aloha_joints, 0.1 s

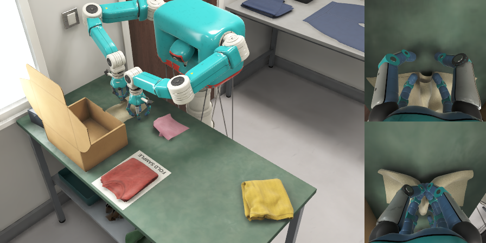R joints 89 46 -94 112 -92 69 121, 396 -137 52, 0 0 -100, -79 61 0, 0, tips 0 -4 123, 4 0 124, 0 6 122, -10 0 124. L joints 80 17 -82 90 -102 83 138, 387 -13 13, 0 4 -100, 65 76 3, 48, tips 0 31 123, 31 0 123, 0 -30 123, -29 0 123. Torso joints 417. Base. Camera 1237 1293 1257, -50 -58 -64, -74 67 -3
[1.391, 0.288, -1.434, 1.562, -1.786, 1.442, 2.415, 0.38, 0.000, 0.031, 0.123, 0.031, 0.000, 0.123, 0.000, -0.030, 0.123, -0.029, 0.000, 0.123, 1.552, 0.804, -1.647, 1.950, -1.612, 1.199, 2.109, 0.00, 0.000, -0.004, 0.123, 0.004, 0.000, 0.124, 0.000, 0.006, 0.122, -0.010, 0.000, 0.124, 0.417, 0.000, 0.000, 0.000]

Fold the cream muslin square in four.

[1.387, 0.287, -1.437, 1.559, -1.787, 1.441, 2.413, 0.39, 0.000, 0.031, 0.123, 0.030, 0.000, 0.123, 0.000, -0.031, 0.124, -0.034, 0.000, 0.124, 1.552, 0.804, -1.647, 1.949, -1.612, 1.199, 2.108, 0.00, 0.000, 0.027, 0.095, -0.037, 0.000, 0.076, 0.000, -0.031, 0.082, 0.033, 0.000, 0.080, 0.417, 0.000, 0.000, 0.000]
